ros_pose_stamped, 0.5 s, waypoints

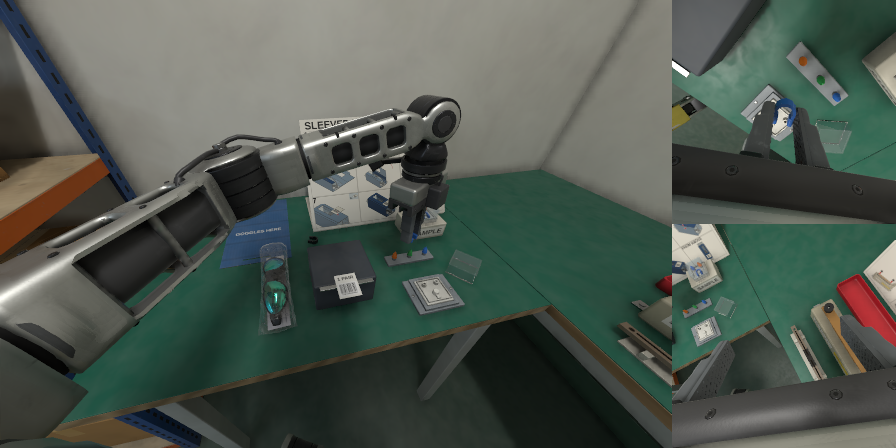R 342 -441 373, 66 11 -75, 19 -98 3, 110. L 493 -33 123, -4 -6 -100, 85 -52 0, 21. Base. Head 15 38. Camera 123 22 412, 76 20 -61, 26 -97 0
right_pose: {position: {x: 0.3423, y: -0.4407, z: 0.3730}, orientation: {x: -0.930, y: -0.093, z: -0.355, w: 0.022}}
right_gripper: {position: 0.1100}
left_pose: {position: {x: 0.4931, y: -0.0334, z: 0.1227}, orientation: {x: 0.872, y: 0.489, z: -0.032, w: 0.016}}
left_gripper: {position: 0.0208}
base: {forward: 0.0000, left: 0.0000, turn_left: 0.000}
head: {pan: 0.262, tilt: 0.662}

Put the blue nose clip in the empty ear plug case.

right_pose: {position: {x: 0.3423, y: -0.4405, z: 0.3730}, orientation: {x: -0.930, y: -0.093, z: -0.355, w: 0.022}}
left_pose: {position: {x: 0.4483, y: -0.1000, z: 0.0718}, orientation: {x: 0.964, y: 0.263, z: -0.033, w: 0.010}}
left_gripper: {position: 0.0169}
base: {forward: 0.0001, left: -0.0001, turn_left: 0.000}
